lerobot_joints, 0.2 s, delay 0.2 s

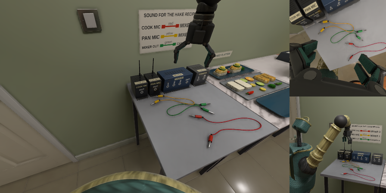R joints 151 20 51 102 -35 -77 54, 623 -4 310, 0 0 -100, 0 -100 0, 112. Torso joints 631. Camera 130 29 504, 72 26 -65, 34 -94 0
{"j1.pos": 151.5, "j2.pos": 20.4, "j3.pos": 51.4, "j4.pos": 101.9, "j5.pos": -35.4, "j6.pos": -76.9, "j7.pos": 54.1, "grip.pos": 100, "t1.pos": 630.8}

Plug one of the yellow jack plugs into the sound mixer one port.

{"j1.pos": 144.7, "j2.pos": 19.6, "j3.pos": 55.1, "j4.pos": 101.8, "j5.pos": -42.0, "j6.pos": -75.5, "j7.pos": 36.5, "grip.pos": 41, "t1.pos": 630.0}
